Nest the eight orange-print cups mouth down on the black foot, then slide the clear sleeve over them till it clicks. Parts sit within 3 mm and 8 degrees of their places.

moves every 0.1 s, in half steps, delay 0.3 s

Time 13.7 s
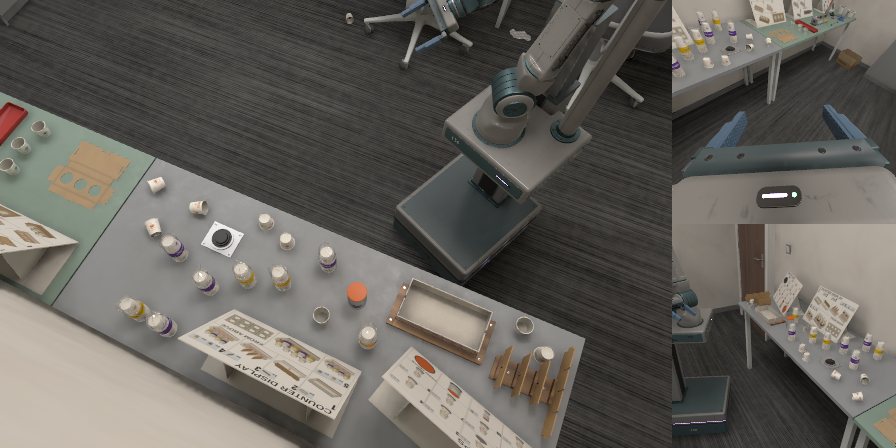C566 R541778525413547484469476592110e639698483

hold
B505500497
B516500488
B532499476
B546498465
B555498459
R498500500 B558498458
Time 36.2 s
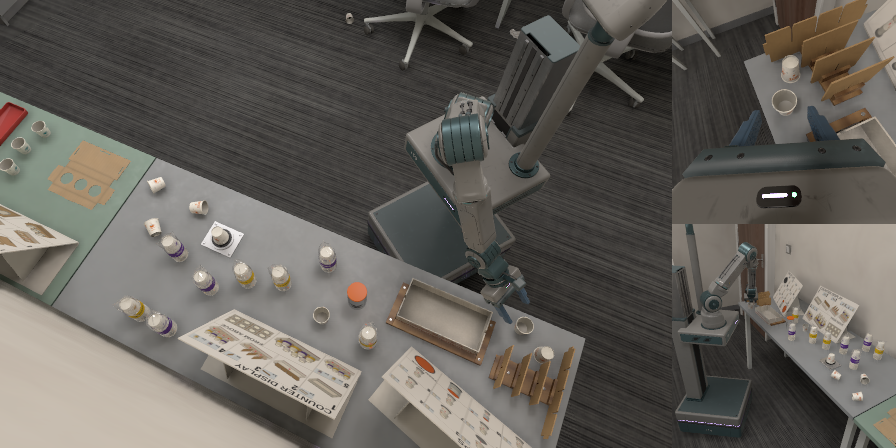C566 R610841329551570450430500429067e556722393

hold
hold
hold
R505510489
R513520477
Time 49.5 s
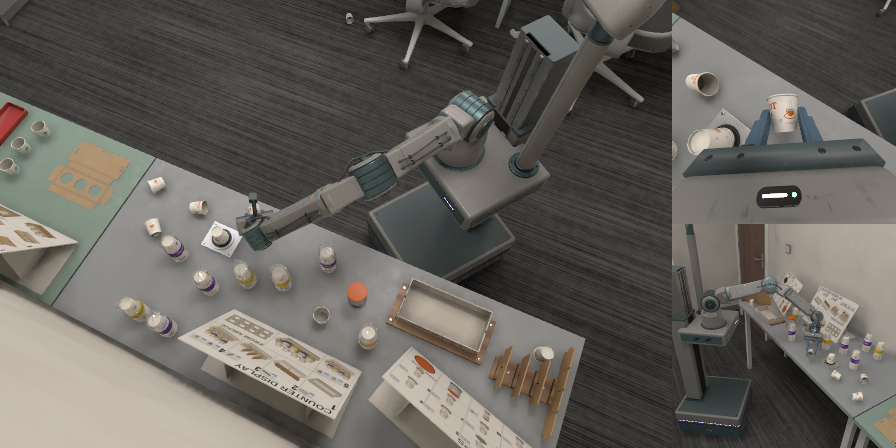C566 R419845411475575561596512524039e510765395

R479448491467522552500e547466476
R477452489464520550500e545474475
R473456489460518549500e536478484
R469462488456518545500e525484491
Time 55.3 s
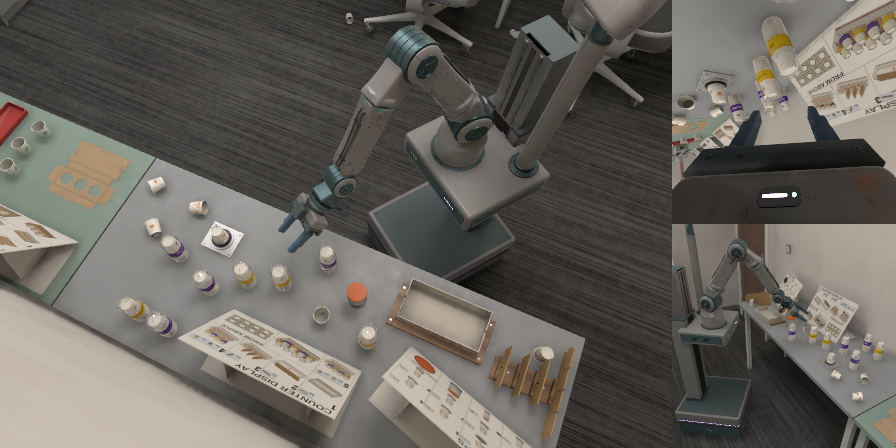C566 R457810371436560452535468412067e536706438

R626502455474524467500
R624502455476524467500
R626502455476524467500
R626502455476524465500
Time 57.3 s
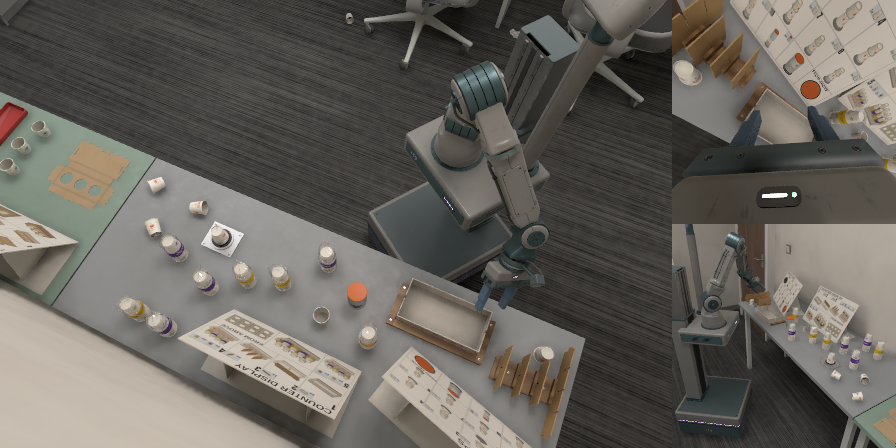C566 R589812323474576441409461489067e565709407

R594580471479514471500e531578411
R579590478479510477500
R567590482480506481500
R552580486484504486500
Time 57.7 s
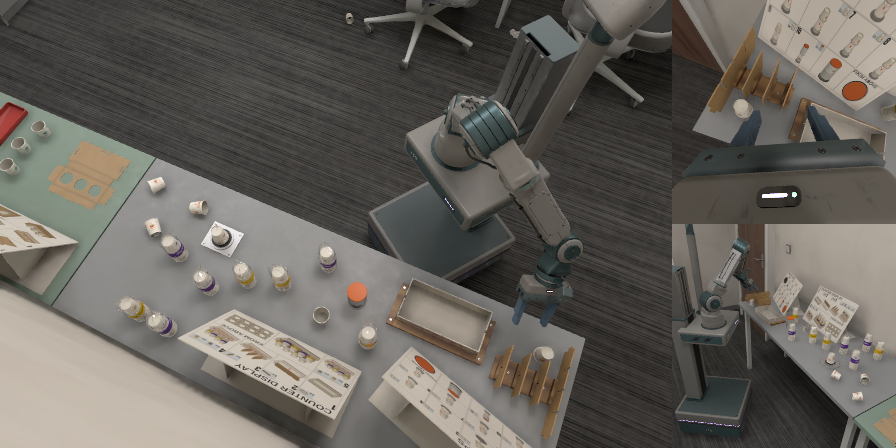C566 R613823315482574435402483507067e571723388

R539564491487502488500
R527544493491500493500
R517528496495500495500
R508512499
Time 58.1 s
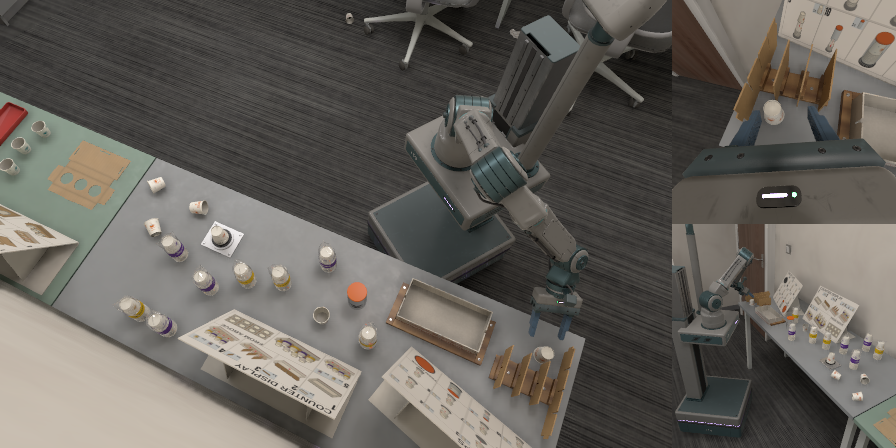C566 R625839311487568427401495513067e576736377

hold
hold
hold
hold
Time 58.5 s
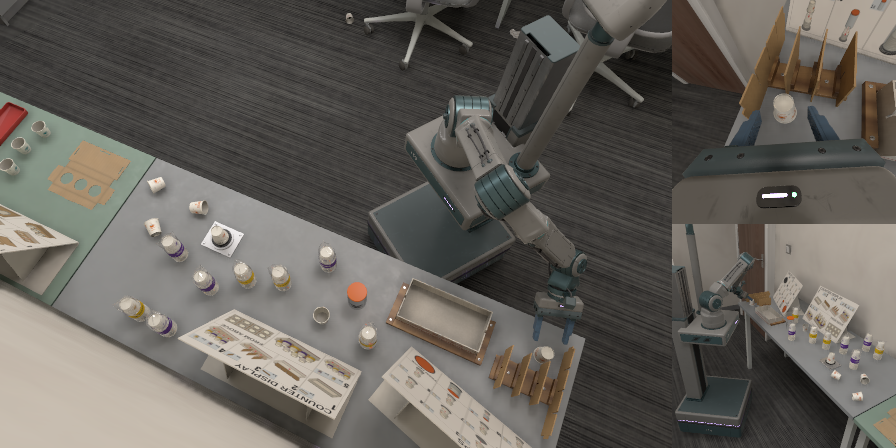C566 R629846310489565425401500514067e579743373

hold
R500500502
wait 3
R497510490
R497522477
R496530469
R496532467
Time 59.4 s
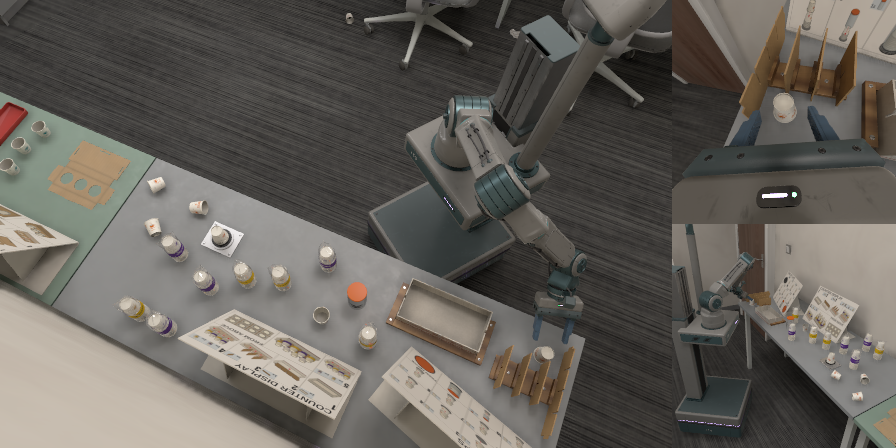C566 R629846310490565425401500514067e579743373

R496532469
R497528471498500500490
R499520478
R498516486500500500474
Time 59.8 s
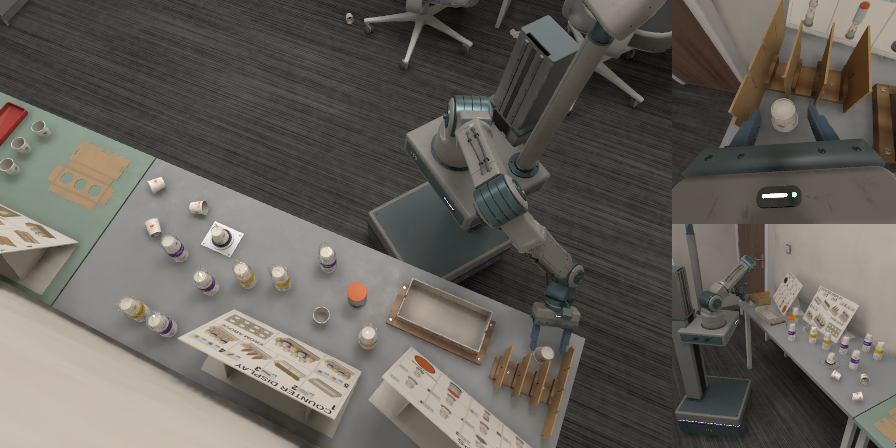C566 R628853303489565425401500514067e579751369

R497508494
R498504500
hold
R500502502
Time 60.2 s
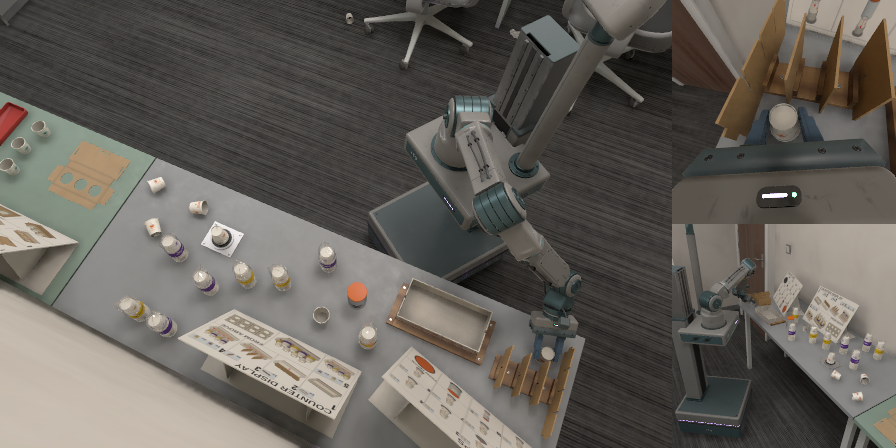C566 R628856299489564424401500514041e580754368

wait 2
R502486514
R503468527
R504446537
R505432541
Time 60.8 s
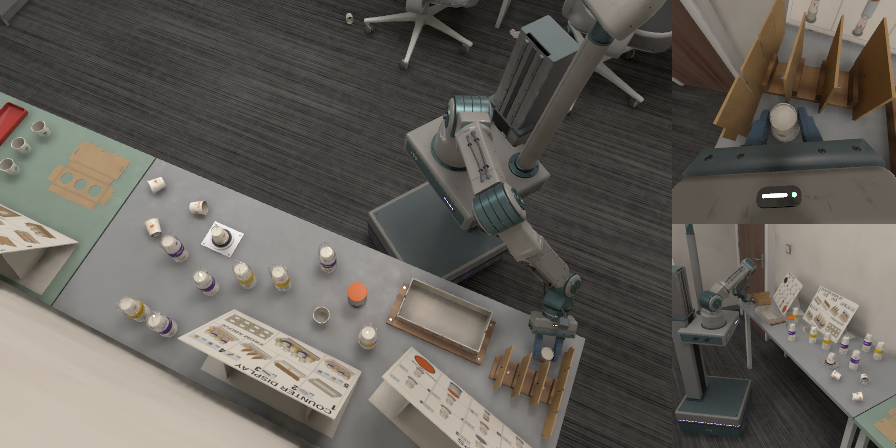C566 R628857300489565424401500514039e579754368

R505420527
R501412506
R498398486
R497388475
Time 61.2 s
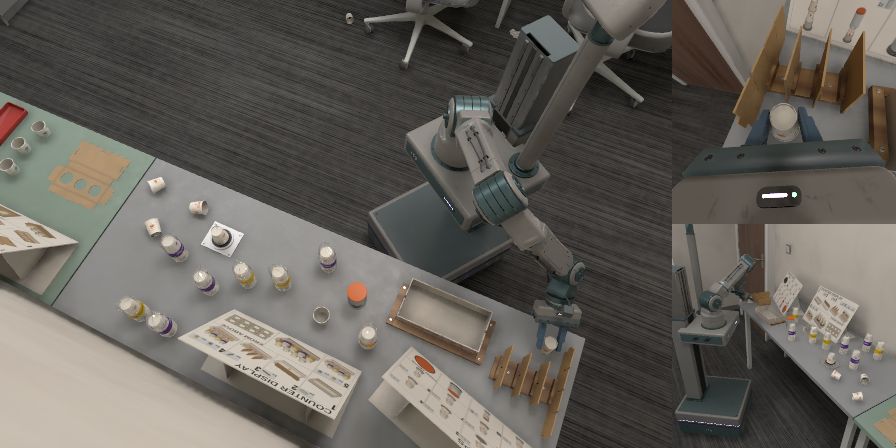C566 R629845307490564424401500514039e578742374

R495388473
R497398475
R499414478
R498432484
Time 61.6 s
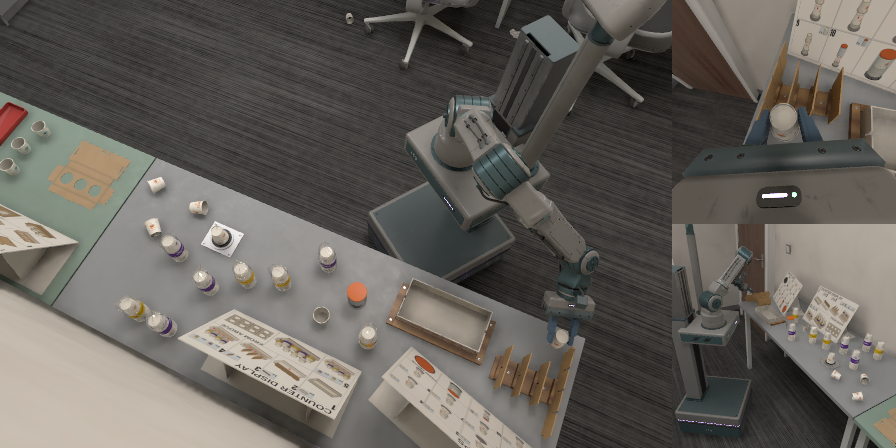C566 R628823304489564424401500514039e576728383

R498452488
R499470492
R499484496
hold
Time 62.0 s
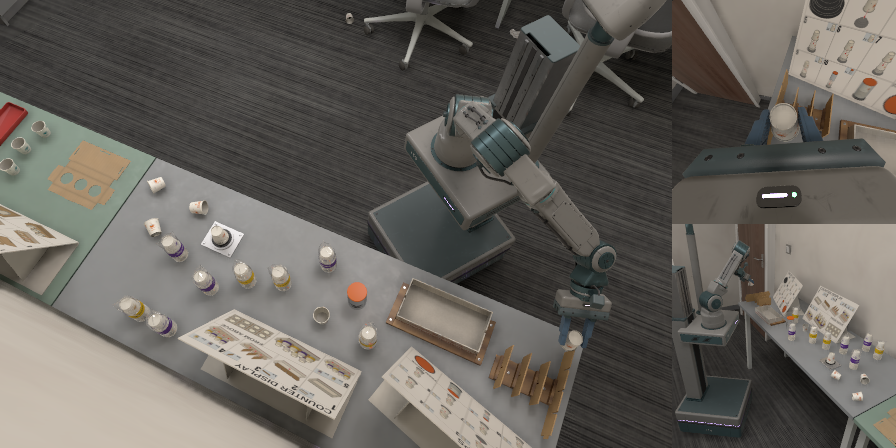C566 R628806301489565425401500514039e574722389

hold
hold
hold
B500500499
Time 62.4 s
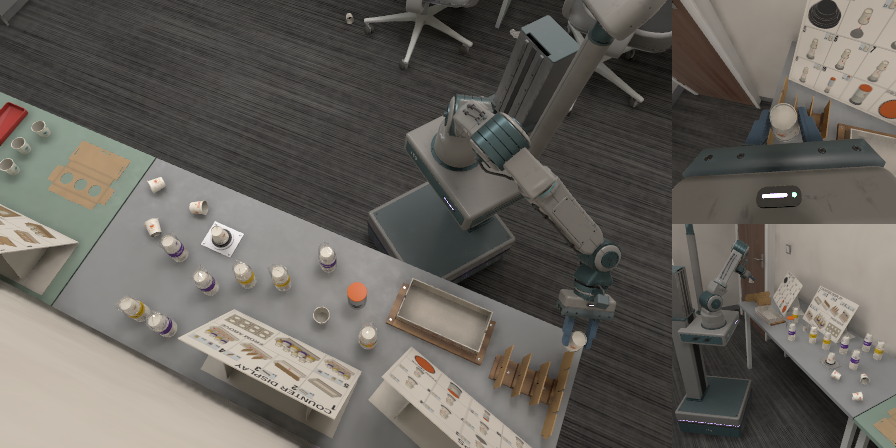C566 R628803300489565424401500514039e574721390

B500500497
B500500494
B500500490
B500500487
B500500486
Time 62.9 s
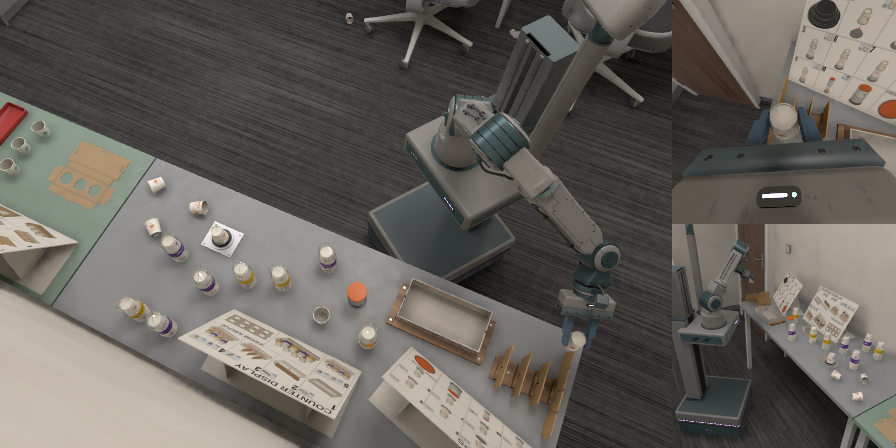C566 R627803300489565424401500514039e574721390

B500500485
B500500484
B500500483
B500500482
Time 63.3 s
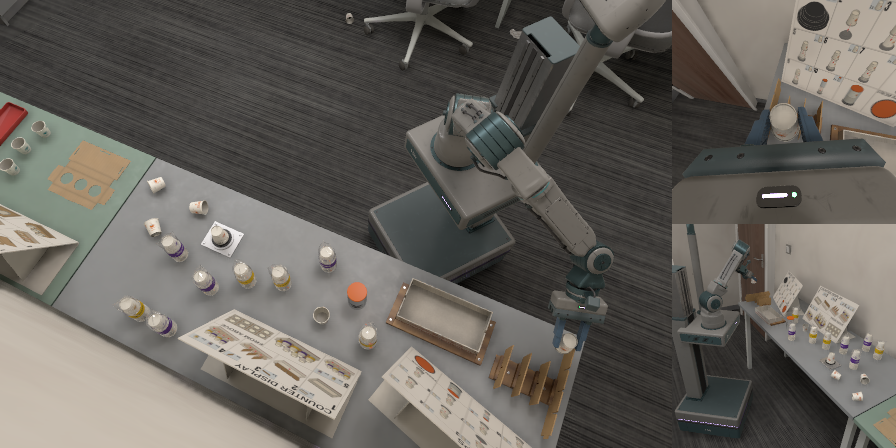C566 R620804298486565425402500518039e571721391

B500500482
B500500483
B500500485
B500500486
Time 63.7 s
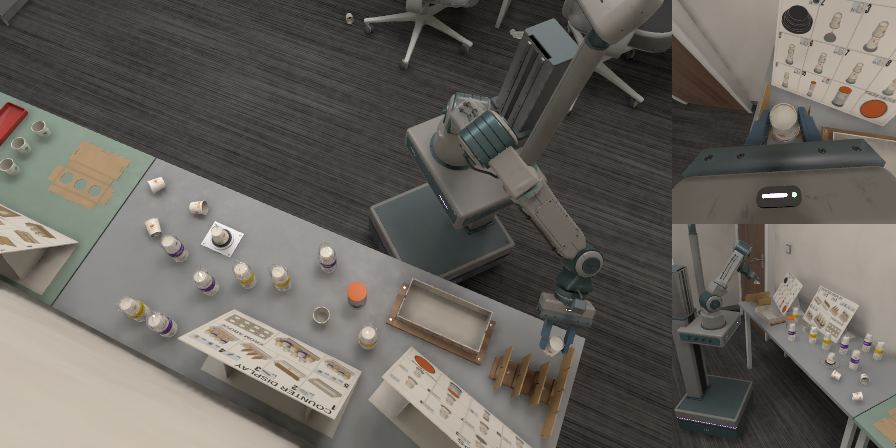C566 R613804297482565426403500523039e568721392

B499500487
B499500489
B500500491
B500500494
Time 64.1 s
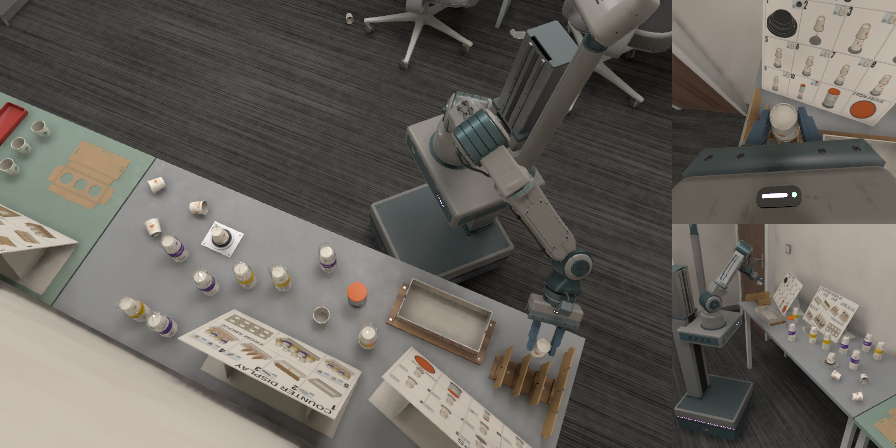C566 R605804296479565427404500527039e564721393

B500500497
hold
B500500498
B500500495
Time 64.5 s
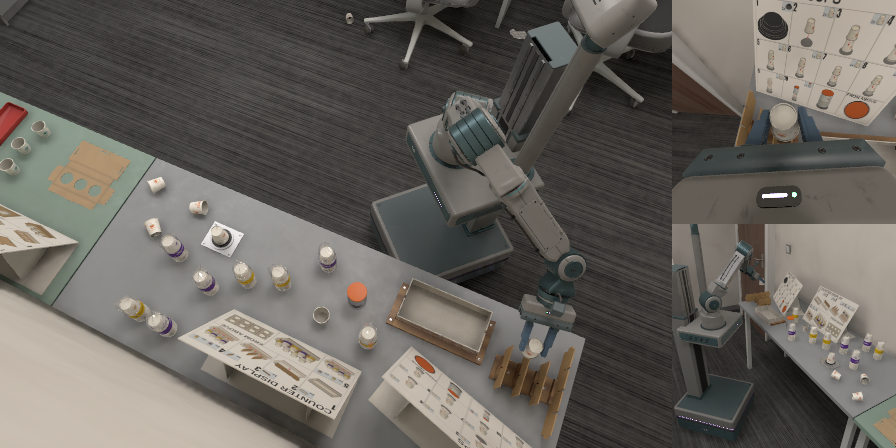C566 R601804296478565427404500529039e563721394

B500500492
B500500489
B500500487
B500500485
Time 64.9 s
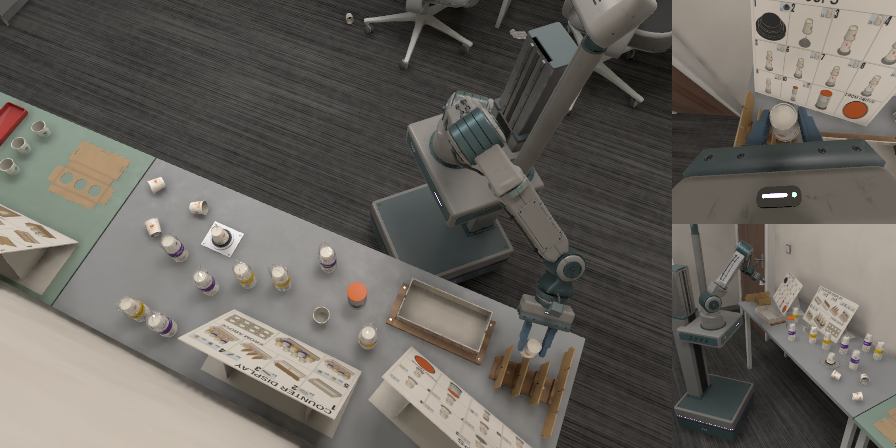C566 R600804296477565427405500530039e563721394

B500500484
B500500483
B500500483
B500500483
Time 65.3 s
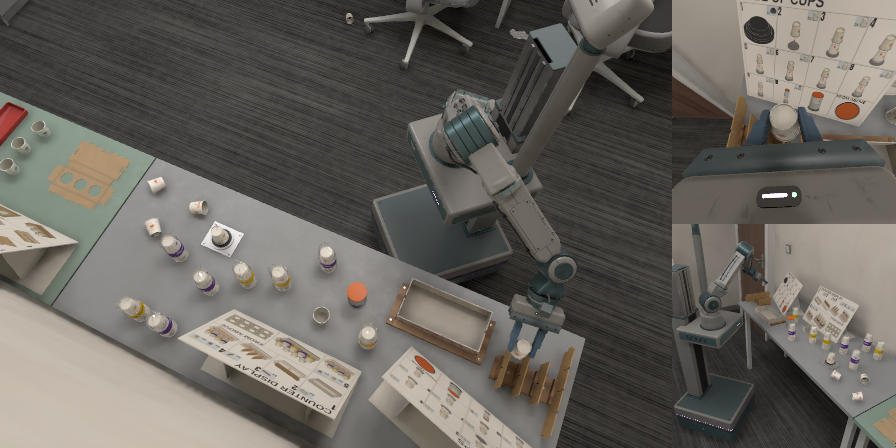C566 R594804296474565428406500534039e560721395

B500500483
B500500484
B499500485
B499500487
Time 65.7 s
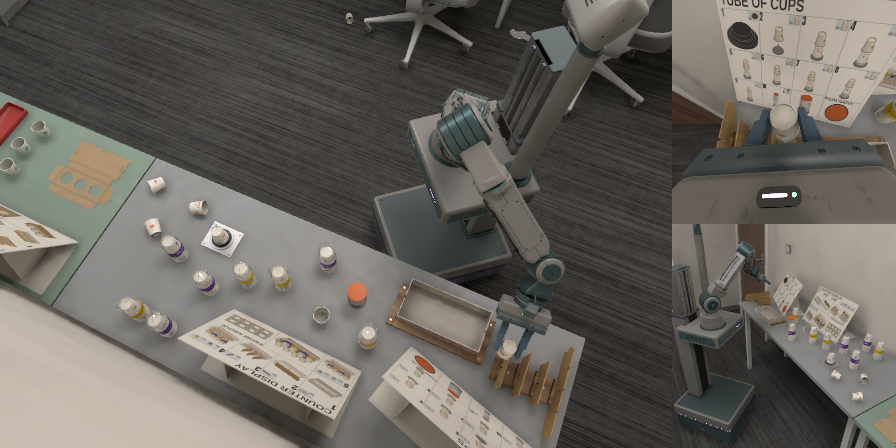C566 R585804296471565430408500538039e557721397

B500500489
B500500492
B500500495
B500500497
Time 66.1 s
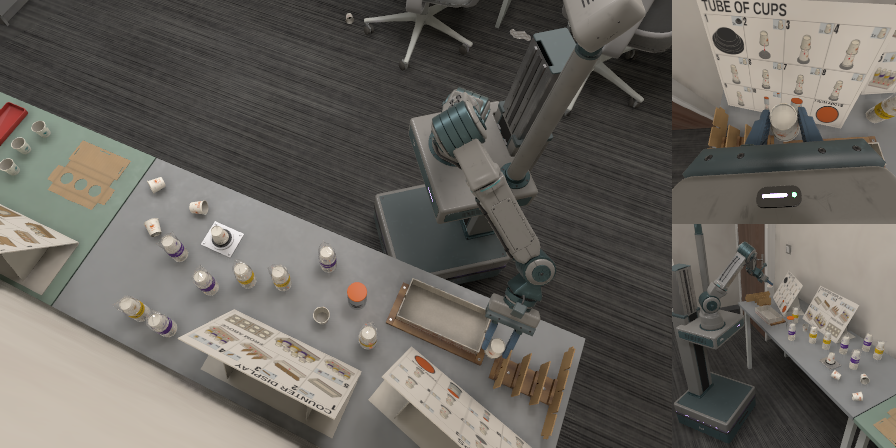C566 R578803296467565431410500543039e553721399

hold
B500500497
B500500495
B500500491
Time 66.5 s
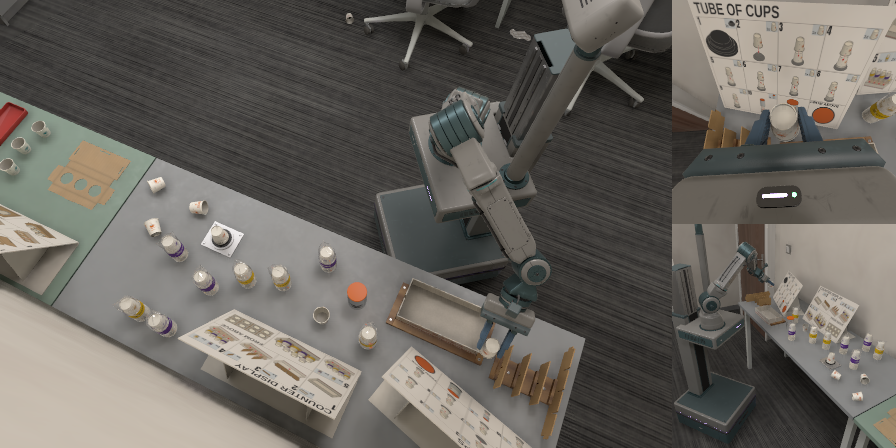C566 R576804297467565431410500544039e553721399

B500500489
B500500487
B500500485
B500500484
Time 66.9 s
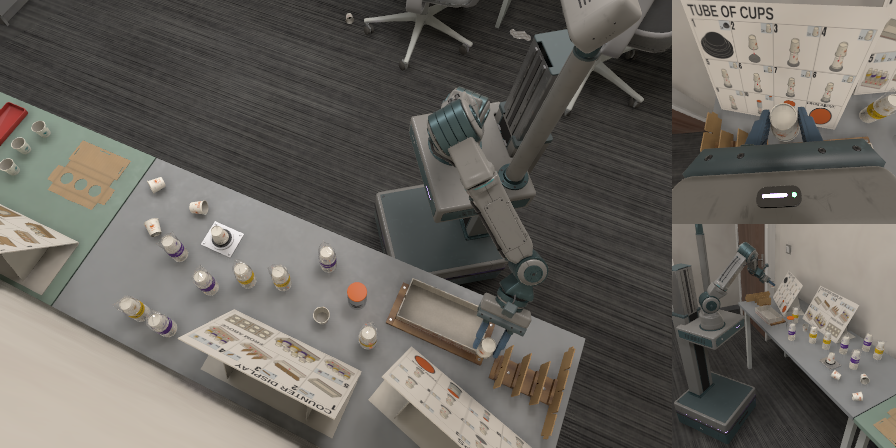C566 R573804297465565432411500545039e552721400

B500500483
B500500483
B500500482
B500500483
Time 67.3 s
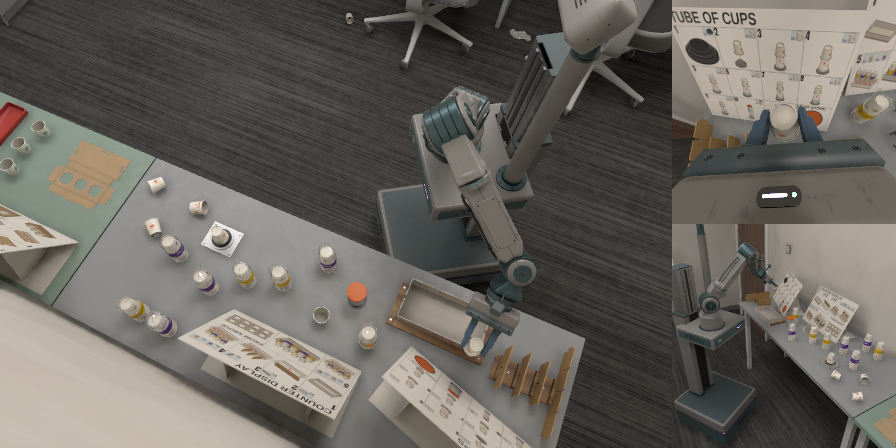C566 R565804298462565434413500550039e548721402

B500500484
B499500486
B499500487
B500500489
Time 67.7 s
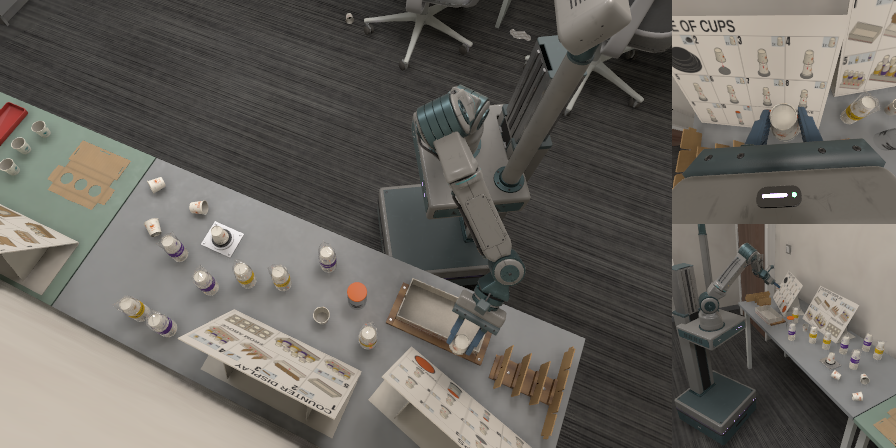C566 R557804299459565435415500553039e546721404

B500500492
B500500495
hold
B500500499
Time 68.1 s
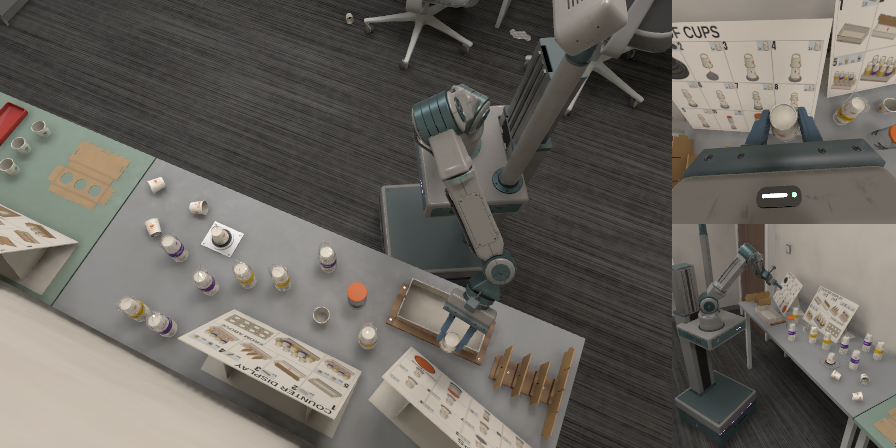C566 R551804301457565437418500557039e544721406

B500500497
B500500494
B500500491
B500500489
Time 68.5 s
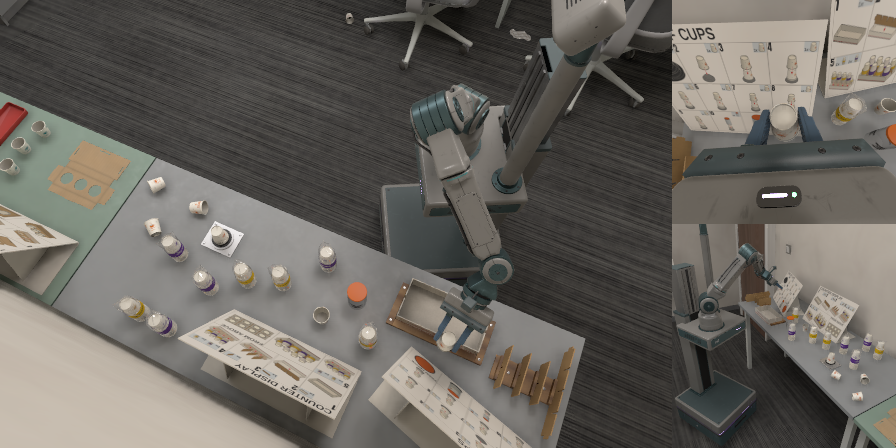C566 R550804301456565437418500557039e543721406

B500500487
B500500485
B500500483
B500500482
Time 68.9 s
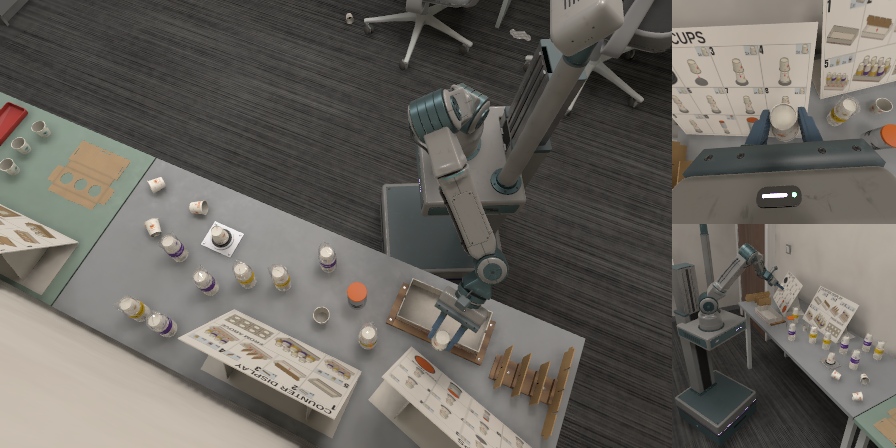C566 R545804302454565439420500560039e541721408

B500500482
B500500483
B500500484
B500500485
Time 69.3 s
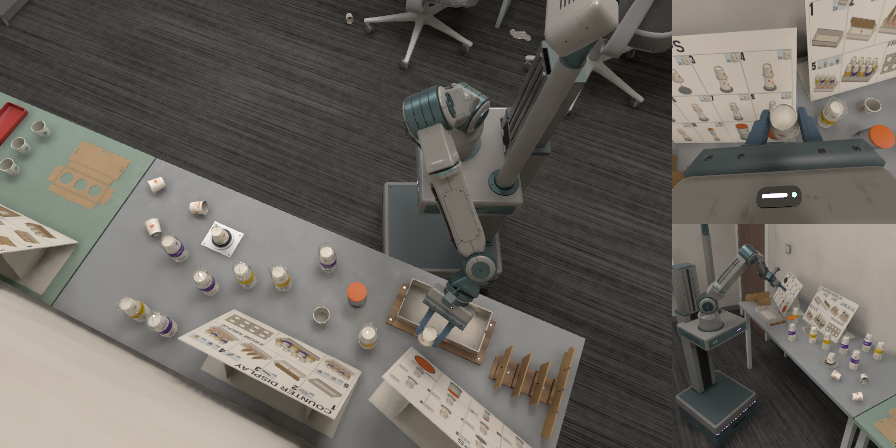C566 R537804305451565441423500564039e539721410

B500500486
B500500487
B500500490
B500500492
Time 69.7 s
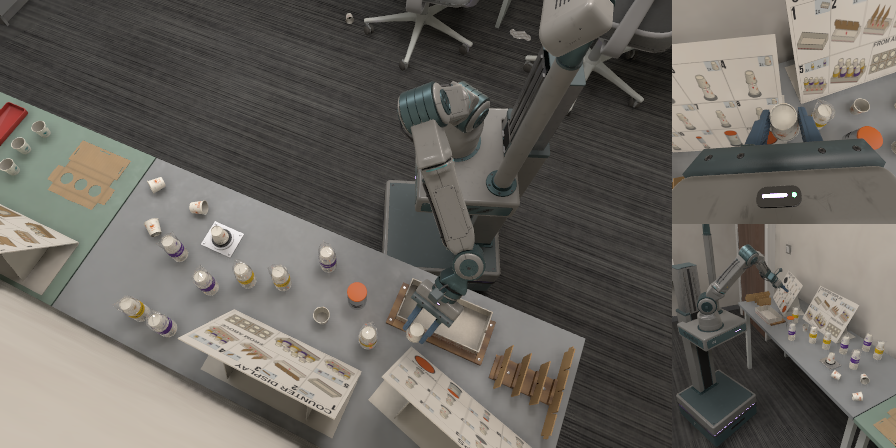C566 R530804308449565443426500567039e536721413

B500500495
hold
B500500499
B500500497
